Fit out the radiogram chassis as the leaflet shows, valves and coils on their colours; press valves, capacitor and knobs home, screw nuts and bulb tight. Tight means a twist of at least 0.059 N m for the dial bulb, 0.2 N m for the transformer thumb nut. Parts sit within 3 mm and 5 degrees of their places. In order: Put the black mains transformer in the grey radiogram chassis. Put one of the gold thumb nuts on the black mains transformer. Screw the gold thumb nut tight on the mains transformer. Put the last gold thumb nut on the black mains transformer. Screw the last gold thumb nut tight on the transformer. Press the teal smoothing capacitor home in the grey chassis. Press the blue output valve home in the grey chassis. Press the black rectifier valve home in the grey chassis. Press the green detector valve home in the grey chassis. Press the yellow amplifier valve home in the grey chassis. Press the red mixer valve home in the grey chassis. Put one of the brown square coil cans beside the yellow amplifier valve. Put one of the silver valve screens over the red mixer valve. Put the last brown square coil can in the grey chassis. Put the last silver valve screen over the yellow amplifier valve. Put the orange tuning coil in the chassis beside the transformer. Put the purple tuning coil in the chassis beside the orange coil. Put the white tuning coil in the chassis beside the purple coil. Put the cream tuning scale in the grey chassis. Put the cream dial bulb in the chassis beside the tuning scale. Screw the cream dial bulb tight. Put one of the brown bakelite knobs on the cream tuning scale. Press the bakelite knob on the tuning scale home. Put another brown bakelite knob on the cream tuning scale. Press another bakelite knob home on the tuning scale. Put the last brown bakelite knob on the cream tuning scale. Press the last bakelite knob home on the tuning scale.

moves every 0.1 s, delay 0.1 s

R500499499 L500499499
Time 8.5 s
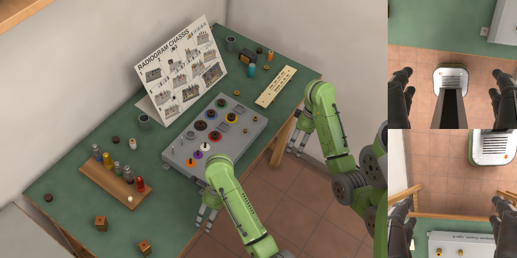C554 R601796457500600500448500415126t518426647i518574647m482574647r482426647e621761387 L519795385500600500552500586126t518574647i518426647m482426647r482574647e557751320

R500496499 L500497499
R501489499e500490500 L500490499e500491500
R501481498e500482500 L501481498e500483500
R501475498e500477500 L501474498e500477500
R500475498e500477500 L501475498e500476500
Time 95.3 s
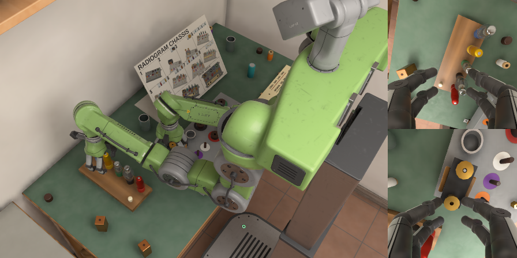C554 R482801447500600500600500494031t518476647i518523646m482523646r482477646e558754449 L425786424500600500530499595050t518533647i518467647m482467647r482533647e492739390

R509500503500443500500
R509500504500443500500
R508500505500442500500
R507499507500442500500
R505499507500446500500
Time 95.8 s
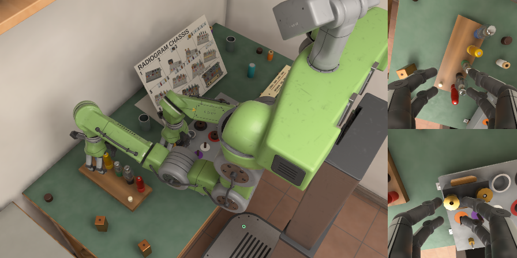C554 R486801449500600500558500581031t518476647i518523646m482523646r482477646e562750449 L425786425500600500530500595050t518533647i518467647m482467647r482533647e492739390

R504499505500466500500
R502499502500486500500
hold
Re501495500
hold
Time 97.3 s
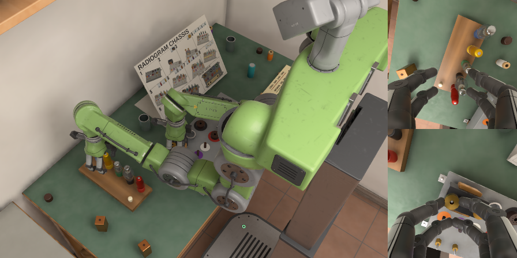C554 R487801451501600500521500598018t518483646i518517646m482505641r482494641e563749450 L425786425500600500530500595050t518533647i518467647m482467647r482533647e492739390

R500499497500523501500t500523489i500469484m500482490r500518491
R498499494500543500500t500521491i500471486m500484492r500516493
R497499493500554500500t500520491i500473487m500485493r500515493
R495499494500557500500t500519492i500474488m500486493r500513493
R494499496500558500500t501518493i500476489m500488494r500511494
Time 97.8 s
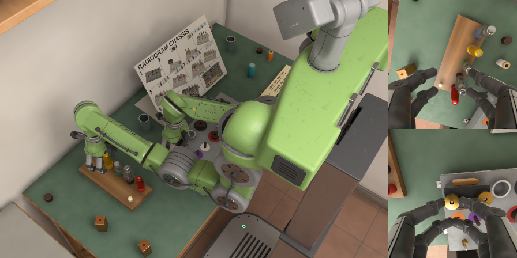C554 R485801448500600500572500569018t518483646i518517646m482505642r482495642e562751449 L425786424500600500530500595050t518533647i518467647m482467647r482533647e492739390

R493499497500557500500t501516494i500478491m500490495r500510496
R493499499500557500500i500479491m500491496r500509496
R493499501500557500500t500515495i500481492m500492497r500507497
R493500503500558500500t500513495i500482493m500494497r500506497
R494500505500558500500t500512495i500484494m500495498r500504498
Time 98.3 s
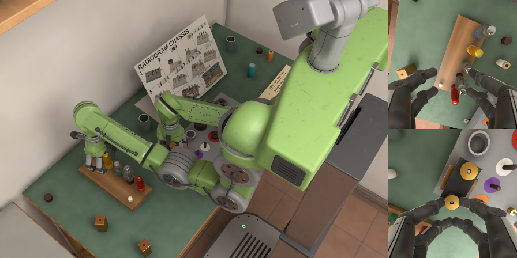C554 R480801447500600500594500466018t518483647i518517646m482506643r482494642e556754449 L424786424500600500530500595050t518533647i518467647m482467647r482533647e492739390

R495499506500557500500t500511496i500486495m500497499r500502499
R496500507500557500500t500509496i500487495m500498499r500501499
R498500508500558500500t501509497i500488496m500499500r500501500
R500500508500557500500r500501500
R501500509500557500500i500487495m500498499r500502499
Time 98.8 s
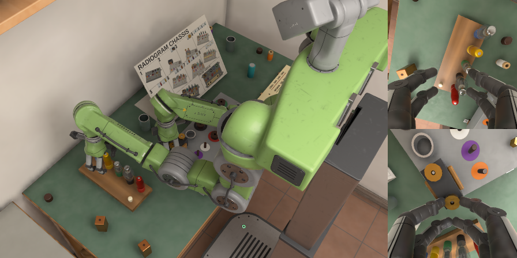C554 R478801451500600500521500402019t518482647i518518647m482506643r482492643e553757450 L424786425500600500530500595050t518533647i518467647m482467647r482533647e492739390

R503500509500557499500m500498499r500502499
R505500508500558500500
R506500508500557500500t500508497i500488496m500500499r500501500
R508500507500557500500
R509500505499553500500i500489496r500500501
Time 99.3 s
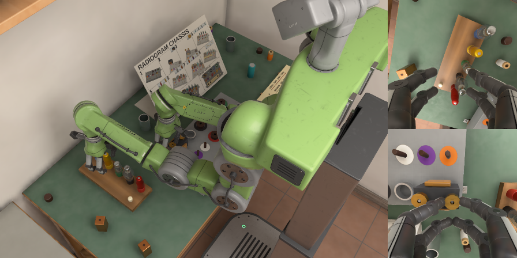C554 R479801455500600500428500430019t518483647i518518647m482507643r482493643e553760451 L424786425500600500530500595050t518533647i518467647m482467647r482533647e492739390

R506500503500535500500i500488496m500499500r500501500
R503499501500514500500i500486495m500498500r500502499
R502499500t500508497
hold
Rt500506498i500490496r500501499
Rt500502499i500497499m500499500r500501500
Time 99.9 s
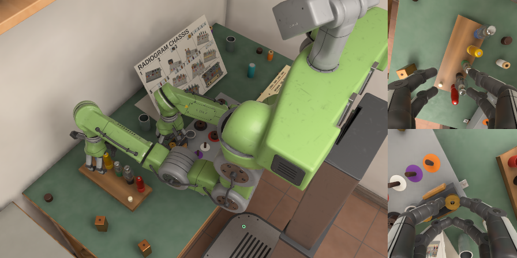C554 R480801456500600500411500455021t518482646i518519647m482507643r482492644e554761451 L424786425500600500530500595050t518533647i518467647m482467647r482533647e492739390

R502500500t500499500i500501500m500501500r500499500
Rt500499500i500501500m500502500r500499500
R501499499500496500500t500498500i500502500m500503500r500498500
R498499498500478500500t500497500i500502500m500503500r500497500
R496499496500457500500t500495500i500505500m500508501r500492501
R495499494500445500500t500497500i500504500m500511502r500489502
R496499492500443501500i500501500m500511502r500490502
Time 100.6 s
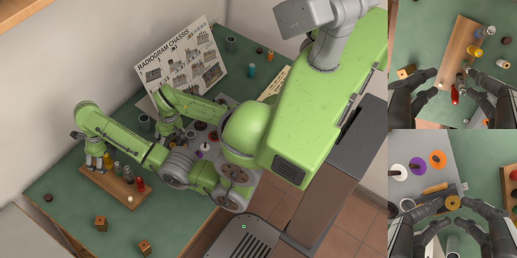C554 R479801455500600500435500424030t518478647i518524647m482513644r482486644e553759451 L425786425500600500530500595050t518533647i518467647m482467647r482533647e492739390

R498499492500443501500m500508502r500493502
R501499492500443500500r500496501
R502499492500443500500
R504499491500443501500
R505500492500443501500
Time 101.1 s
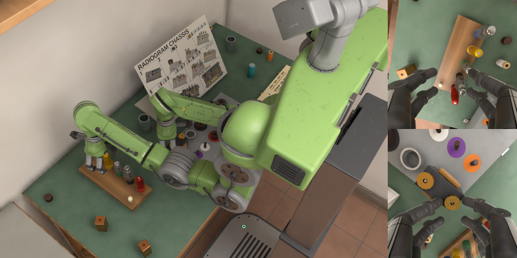C554 R478801450500600500529500404031t518477647i518524647m482522646r482478646e553757449 L425786424500600500530500595050t518533647i518467647m482467647r482533647e492739390

R507500493500443500500r500499501
R508499495500443500500
R509499496500443500500
R509499497500443500500
R510499499500443500500
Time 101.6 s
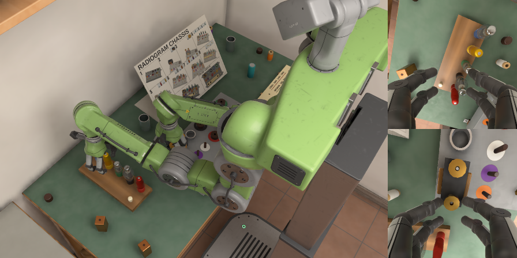C554 R481801448500600500593500464031t518477647i518524647m482523646r482476647e556755449 L424786424500600500530500595050t518533647i518467647m482467647r482533647e492739390

R510500501500443500500
R510500503500443501500
R509499504499443501500
R508499505500443500500
R507499507500442500500
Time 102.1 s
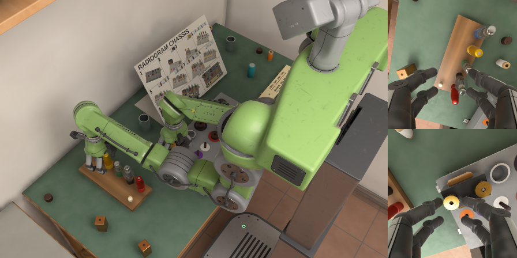C554 R485801448500600500574500568031t518477647i518524647m482523646r482476647e562752449 L425786424500600500530499595050t518533647i518467647m482467647r482533647e492739390

R506500507500446500500
R503500505500465500500
hold
hold
hold
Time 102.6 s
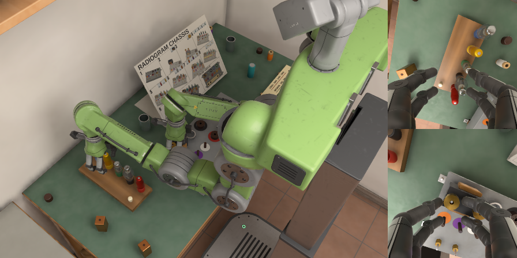C554 R487801451500600500521500598031t518477647i518524647m482523646r482476647e563750450 L425786425500600500530500595050t518533647i518467647m482467647r482533647e492739390

R502499500t500503500i500497500m500498501r500504500
Rt500505500i500495500m500496501r500506500
Ri500495500r500506499
Rt501500500i500495500m500494500r500505500
Rt501503498i500496498m500495498r500505498
Rt500512496i500485494m500485494r500515494
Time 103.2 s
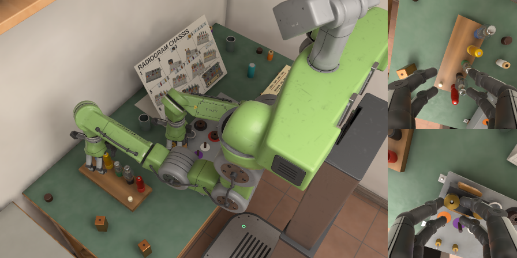C554 R487801451500600500521500598023t518480647i518519647m482517647r482483647e563750450 L425786424500600500530500595050t518533647i518467647m482467647r482533647e492739390

Rt500520492i500475488m500476488r500524488
Rt500523489i500470484m500474485r500526485
R501499500500503500500t500522490i500471485m500482490r500518490
R500499497500522500500t500521491i500471487m500483492r500517492
R498499494500543500500i500472487m500484492r500516492
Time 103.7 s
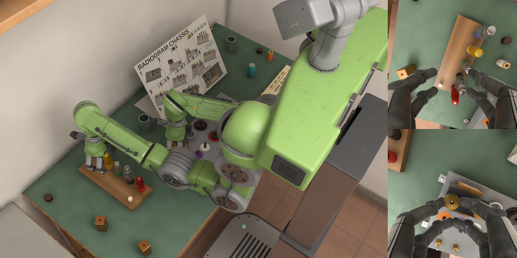C554 R487801450501600500525500597018t519483646i518517645m482506642r482495641e563750449 L425786424500600500530499595050t518533647i518467647m482467647r482533647e492739390

R496499494500555500500i500473487
R495499494500557500500t500519492i500474488m500485492r500515492
R494499496500557500500t500518493i500476490m500487494r500513494
R493499497500558500500t500517493i501478490m500489494r500511494
R493499499500558500500t500516494i501479491m500490495r500510495
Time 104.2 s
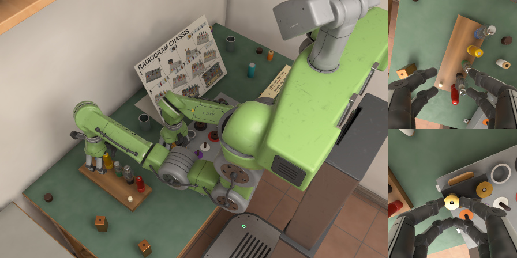C554 R484801447500600499594500535018t518483646i518517646m482506642r482495642e559753449 L424786424500600500530499595050t518533647i518467647m482467647r482533647e492739390

R493499501501557500500t500515495i501480492m500491496r500509496
R493499503501557500500t500514495i501481493m500492497r500508497
R494499504500558500500t501513495i501482493m500493497r500506497
R495500506500558500500t501511496i501484494m500495498r500504498
R496500507500557500500t501510496i501487495m500497499r500502499
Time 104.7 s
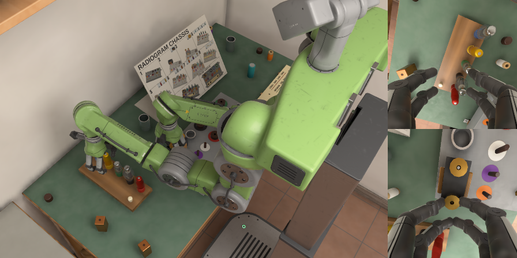C554 R479801448500600500579500439019t518483647i518517646m482507643r482495643e554756449 L424786424500600500530499595050t518533647i518467647m482467647r482533647e492739390

R498499508500557500500t500509497i501488496m500499500r500501500
R500499509500557500500t500508497i501489496r500501500
R502500509500558500500i501489496m500500499
R503500509500557500500t500507498i501490497r500500499
R504499508500557500500i501490497m500501500r500499500
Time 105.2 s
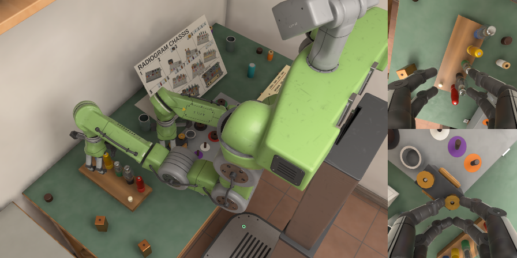C554 R478801452500600500491500400019t518483647i518518646m482508643r482494643e553759450 L424786425500600500530500595050t518533647i518467647m482467647r482533647e492739390

R506500508500557500500r500499500
R508500507499557500500t501507497i501488496m500499500r500501500
R508500506499554499500i501489496
R506500503500535499500m500499500r500501500
hold
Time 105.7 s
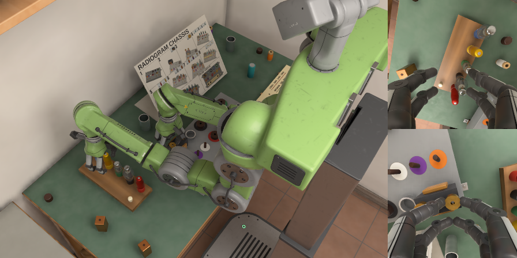C554 R480801456500600499413500451020t518483646i518518647m482508643r482493643e554761451 L424786425500600500530499595050t518533647i518467647m482467647r482533647e492739390

R502499500500502500500t500508497i501487495m500497499r500503499
Ri501486495
Rt500506498i500490497m500498499r500502499
Rt500502499i500497499m500499500r500501500e502495499
R502500500t500499500i500501500m500501500r500499500
Rt500499500i500501500m500502500r500498500
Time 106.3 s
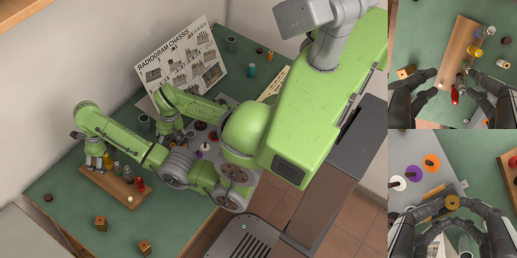C554 R480801456500600500411500455021t518482646i518519647m482508644r482494643e554761451 L424786425500600500530500595050t518533647i518467647m482467647r482533647e492739390

R501499500500496500500t500498500i500502500m500503500r500497500
R498499498500478501500t500497500i500502500m500503500r500497500
R496499496500457501500t500495500i500505500m500508501r500492501
R496499494500445500500t500497500i500504500m500510502r500489502
R497499493500443500500i500501500m500510502r500489502
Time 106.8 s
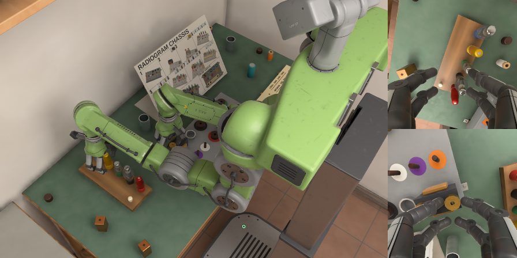C554 R479801455500600500435500424030t518477647i518523647m482514644r482487644e553759451 L425786425500600500530500595050t518533647i518467647m482467647r482533647e492739390

R498499491500443501500m500507502r500492502
R500499491500443501500
R502499491500443501500m500502501
R504499492500443501500
R505499493500443501500m500501500r500499500
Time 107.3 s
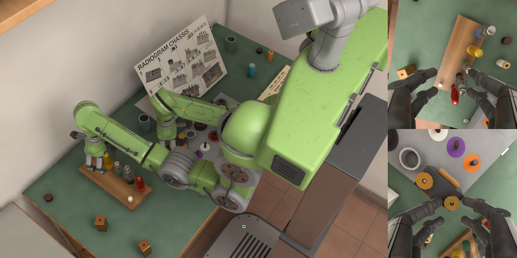C554 R478801450500600500530500404031t518477647i518524647m482523647r482478646e554756449 L425786424500600500530500595050t518533647i518467647m482467647r482533647e492739390

R506499494500443500500
R508500494500443500500
R509499495500443500500
R510499497500443501500
R510499499500443501500
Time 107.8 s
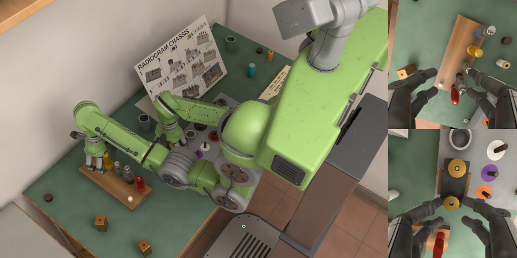C554 R481801447500600500597500474031t518477647i518524647m482523646r482477646e557754449 L424786424500600500530500595050t518533647i518467647m482467647r482533647e492739390

R510500501500443500500
R509500503500442500500
R509499504500443500500
R508499506500443501500
R507499507500443500500
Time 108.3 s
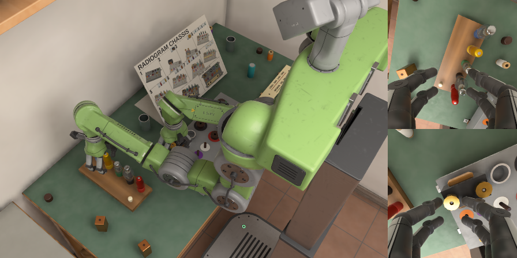C554 R485801448500600500580500560031t518477647i518524647m482523646r482477646e561752449 L425786425500600500530500595050t518533647i518467647m482467647r482533647e492739390

R505500507500447500500
R504500505500466500500
R502500502500486500500
R501499500
Re501494500
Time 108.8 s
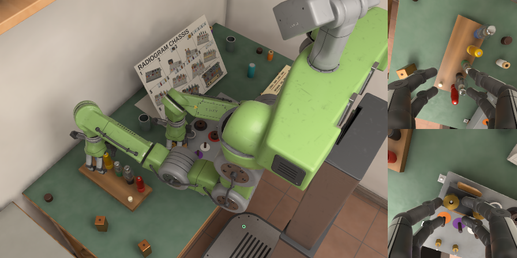C554 R487801451500600500521500598031t518477647i518524647m482523646r482477646e563749450 L425786425500600500530500595050t518533647i518467647m482467647r482533647e492739390

hold
hold
R501499500500500501500t500503500i500497500m500498500r500502500
Rt500505500i500495500m500495500r500504500
Rt500505500i500495500
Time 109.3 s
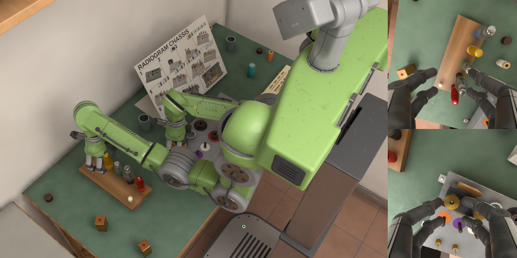C554 R487801451500600500521500598028t518479647i518522647m482522646r482478646e563749450 L425786425500600500530500595050t518533647i518467647m482467647r482533647e492739390

Rt500505500i500495500m500495500r500504500
Rt500499500i500496500m500496500r500504500
Rt500506498i500491497m500493498r500506498
Rt500518493i500475489m500478490r500521491
Rt500527487i500464480m500468481r500532482
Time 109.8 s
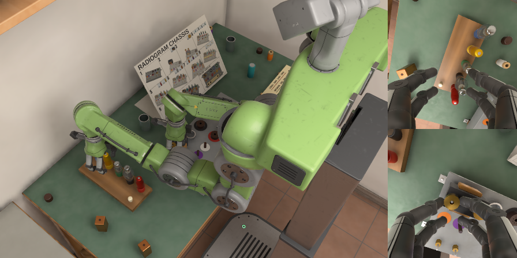C554 R487801451500600500521500598020t518481647i518518647m482513645r482486645e563749450 L425786425500600500530500595050t518533647i518467647m482467647r482533647e492739390

R501499500500504500500t500525488i500467482m500477487r500524487
R500499497500522500500t500520491i500472486m500487493r500514493
R499499494500543500500t500517492i500476488m500490495r500510495
R497499493500555500500t501516493i500478490m500492496r500508496
R495499494500557500500t501515494i500480491m500494497r500507497
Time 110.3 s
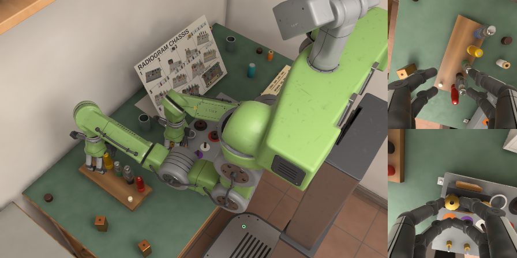C554 R486801449500600500557500582018t518482646i518517646m482505641r482494642e562751449 L425786424500600500530500595050t518533647i518467647m482467647r482533647e492739390

R494499496500557500500t500514495i500481492m500494498r500506498
R493499497500557500500m500495498
R493499499500557500500
R493499501500558500500t501513495i500482493m500495498r500505498
R493499503500558500500t501512495i500484493m500496498r500504498
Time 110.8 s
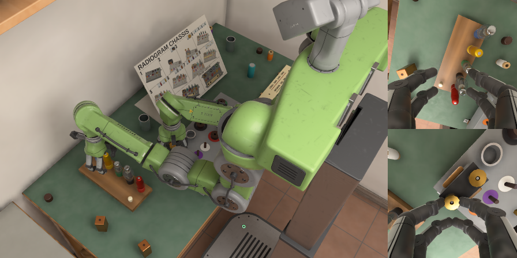C554 R482801447500600500600500496019t518482647i518517646m482505642r482493642e557754449 L424786424500600500530500595050t518533647i518467647m482467647r482533647e492739390

R494499504500557500500i500485494m500497499r500503499
R495499506500557500500t500511496m500498499r500502499
R496499507500557500500
R498499508500557500500
R499499509500558500500
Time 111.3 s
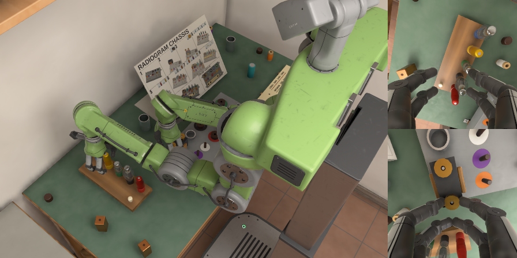C554 R478801449500600500550500413019t518482646i518517646m482506642r482493642e554756449 L424786424500600500530499595050t518533647i518467647m482467647r482533647e492739390

R501499509500557499500
R503499509500557499500
R505499509500557500500
R506499508500557500500
R508499507500557500500
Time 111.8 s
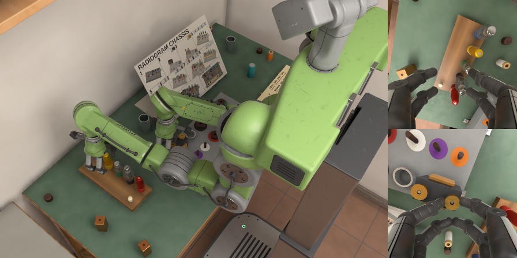C554 R478801454500600500453500412019t518483646i518518647m482506642r482493642e553759451 L424786424500600500530499595050t518533647i518467647m482467647r482533647e492739390

R508499506500554500500
R506499503500535500500
R504499501
R502499500500502500500
Ri499484494r500502499
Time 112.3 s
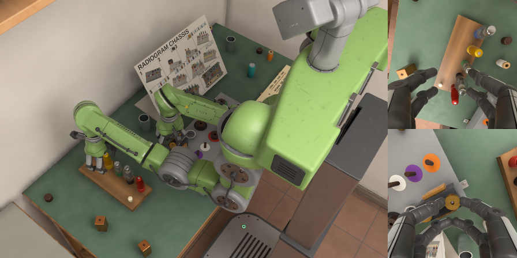C554 R480801456500600500411500455019t518483646i518518647m482506642r482493642e554761451 L425786425500600500530500595050t518533647i518467647m482467647r482533647e492739390

Ri499484494m500498499
Rt501510496i499484494
Ri499484494
Rt500505498i500492497m500499499r500501499
Rt499500500i500499500m500499500r500500501
Rt500499500i500501500m500501500r500499500
Rt500499500i500501500m500502500r500498500
R500499499500488500500t500498500i500502500m500503500r500498500
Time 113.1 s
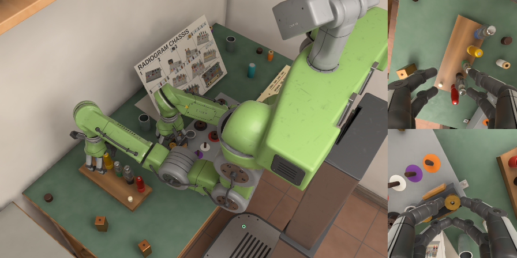C554 R480801456500600500411500455022t518481647i518520647m482507642r482492643e554761451 L425786425500600500530500595050t518533647i518467647m482467647r482533647e492739390

R497499497500467500500t500497500i500502500m500503500r500497500
R496499495500450500500t500496500i500505499m500510502r500491502
R496499493500443500500i500503500m500512504r500489503
R498500493500443500500i500501500m500511503r500490503
R499500492500443500500m500507502
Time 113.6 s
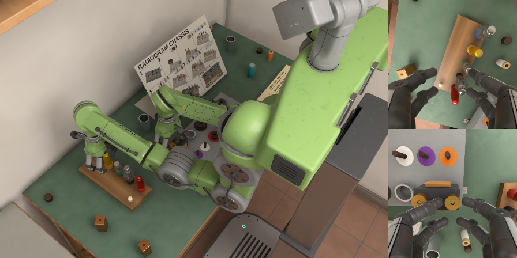C554 R478801453500600500461500408031t518477647i518524647m482518645r482482645e553758450 L424786425500600500530500595050t518533647i518467647m482467647r482533647e492739390

R501499492500443501500t501500500r500497501
R502498491499443501500r500498501
R505499492500443500500
R506499493500443500500r500499500
R507500494500443500500
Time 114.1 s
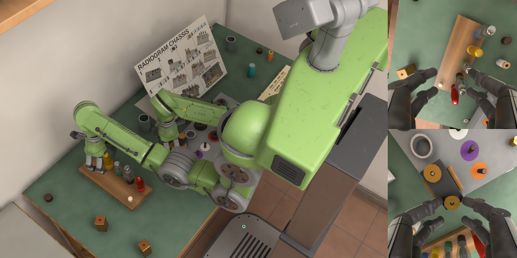C554 R479801449500600500557500418031t519477647i518524647m482523646r482477647e554756449 L425786424500600500530500595050t518533647i518467647m482467647r482533647e492739390

R508499494500443501500
R509499496500443501500m500501500
R510499498500443500500
R510500500500443500500
R510500502500443500500
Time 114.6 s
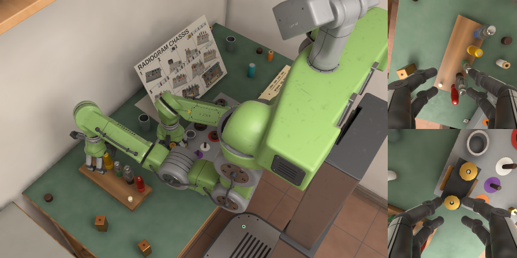C554 R482801447500600500600500504031t519477647i518524647m482523646r482477647e559754448 L425786424500600500530499595050t518533647i518467647m482467647r482533647e492739390

R510500504500443500500
R509499505500443500500
R508499506500443500500
R506499507500443500500
R504500506500455501500
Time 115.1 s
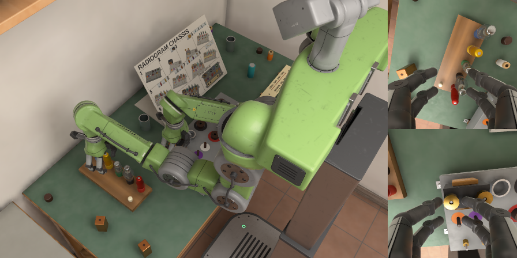C554 R486801449500600500550500587031t519477647i518524647m482524646r482477647e563750449 L425786425500600500530500595050t518533647i518467647m482467647r482533647e492739390

R503500504500476500500
R502500501500493500500
hold
hold
R501499500t500505500i500495500m500496500r500505500
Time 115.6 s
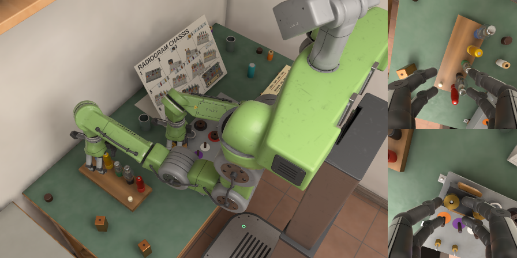C554 R487801451500600500521500598031t519477647i518524647m482524646r482477647e563750449 L425786425500600500530500595050t518533647i518467647m482467647r482533647e492739390

hold
Rt500505500i500494500m500496500r500505500
Rt500501500i500495500m500496500r500505500
Ri500499499m500496500r500503500
Rt500508497i500490496m500493497r500508497
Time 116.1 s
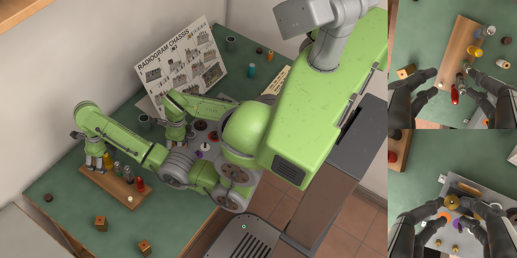C554 R487801451500600500521500598023t519480647i518519647m482518646r482484647e563750450 L425786424500600500530500595050t518533647i518467647m482467647r482533647e492739390

Rt500519492i500476489m500479491r500522490
Rt500527487i500465481m500470483r500531482
R501499498500512500500t500524489i500468484m500479489r500521488
R499499496500533500500t500522491i500470486m500484493r500515492
R498499494500550500500t500520492i500473488m500487494r500512494
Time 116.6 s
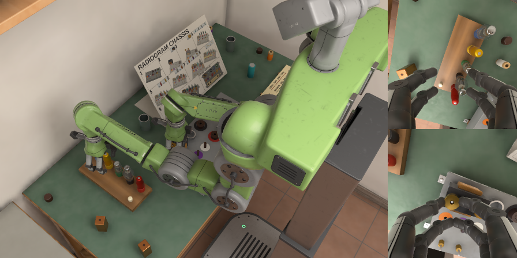C554 R486802450500600500540500592018t519483646i518517646m482506642r482496641e563750449 L425786424500600500530500595050t518533647i518467647m482467647r482533647e492739390

R496499494500557500500t500518493i500476490m500490496r500510496
R495499495500558500500t500516493i500479491m500492496r500508496
R494499496500557500500t500515495i500482493m500495498r500506498
R493499498500557500500t500513496i500484494m500497499r500504499
R493499500500558500500t500512495i500485494m500498499r500502499
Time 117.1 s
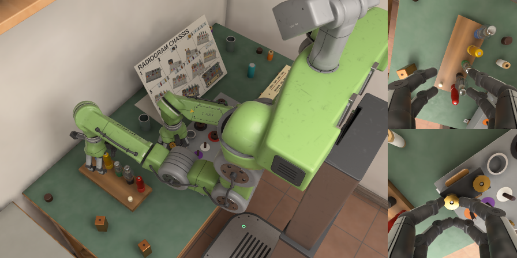C554 R483801447500600500599500516019t518482647i518517647m482507643r482495643e559754449 L424786424500600500530500595050t518533647i518467647m482467647r482533647e492739390

R493499502500558500500t500510496i500487495m500499500r500500499
R493499503500557500500t500508497i500490497m500502501r500498501
R494499505500557500500i500491497m500503501r500498501
R495499507500557500500i500490497
R497500508500558500500
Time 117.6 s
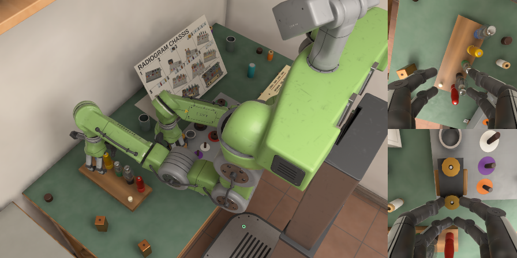C554 R479801449500600500566500425020t518482647i518518647m482510644r482493644e554756449 L424786424500600500530500595050t518533647i518467647m482467647r482533647e492739390

R498500508500558500500
R500499509500557500500
R502499509500557499500
R503499509500557499500
R504499508500557500500
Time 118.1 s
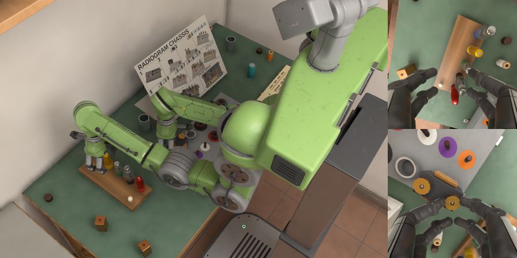C554 R478801453500600500471500404020t518483647i518518647m482510644r482492644e553759450 L424786424500600500530499595050t518533647i518467647m482467647r482533647e492739390

R506499508500557500500
R508499507500558500500
R507499505500546500500
R504499502500523500500
hold
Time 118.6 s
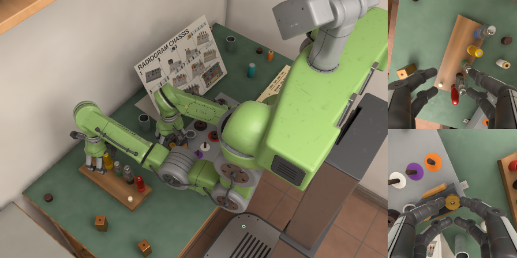C554 R480801456500600500411500455020t518483647i518518647m482510644r482492644e554761451 L425786424500600500530499595050t518533647i518467647m482467647r482533647e492739390

Rt500506498i499489496
R501499500500500500500i499489496r500499500
Ri499489496
Ri499489496
R502499501t500503499i499495498
R502500501t500501500i500500501r500501500
Rt500499500i500501500m500501500r500499500
Rt500498500i500501500m500502500r500498500
R500499499500488500500t500497499i500502499m500503500r500497500
R497499497500467500500t500497499i500502499m500504500r500497500
